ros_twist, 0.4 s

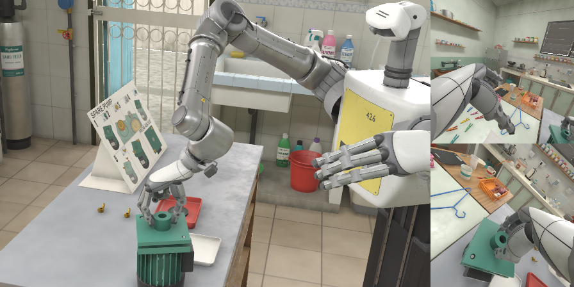R 629 9 186, -1 0 -100, 97 -26 -1, 34, tips 14 25 134, 26 75 135, 6 75 135, -11 47 60. L 435 415 489, 53 -58 -62, -84 -43 -32, 104, tips 9 10 133, 25 -112 135, 7 -113 135, -11 -113 131. Base. Camera 856 1054 818, -29 -88 -38, -96 29 6

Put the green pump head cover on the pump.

right_twist: {linear: {x: -0.001, y: -0.001, z: -0.019}, angular: {x: 0.00, y: 0.00, z: 0.00}}
right_gripper: {position: 0.019}
right_thumb: {thumb_x: -0.002, thumb_y: 0.000, thumb_z: 0.000}
right_index: {index_x: 0.000, index_y: 0.000, index_z: 0.000}
right_middle: {middle_x: 0.000, middle_y: 0.000, middle_z: 0.000}
right_ring: {ring_x: 0.000, ring_y: 0.000, ring_z: 0.000}
left_twist: {linear: {x: 0.000, y: 0.001, z: 0.000}, angular: {x: 0.00, y: 0.00, z: 0.00}}
left_gripper: {position: 0.104}
left_thumb: {thumb_x: 0.000, thumb_y: 0.000, thumb_z: 0.000}
left_index: {index_x: 0.000, index_y: 0.000, index_z: 0.000}
left_middle: {middle_x: 0.000, middle_y: 0.000, middle_z: 0.000}
left_ring: {ring_x: 0.000, ring_y: 0.000, ring_z: 0.000}
cmd_vel: {linear: {x: 0.000, y: 0.000}, angular: {z: 0.000}}
